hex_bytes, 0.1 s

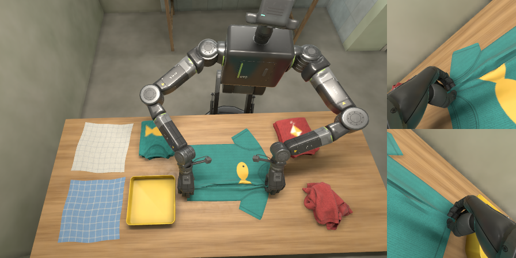R -25 1059 171, 0 100 -2, 3 -2 -100, 3, tips 16 43 120, 21 60 124, 4 64 124, -12 63 122, -28 64 110. L 357 1059 183, 0 100 -2, -3 2 100, 5, tips 16 -42 121, 21 -61 124, 4 -63 124, -13 -60 122, -28 -62 110. Base. Camera 1074, -1 91 42, 100 1 0

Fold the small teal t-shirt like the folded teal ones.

800800800800800800FFF7F87EB8138008008008008008008007EE800800800800800800800800800800FE67FD7E77ED7FF80F7F3800800800800800800800800800800800800
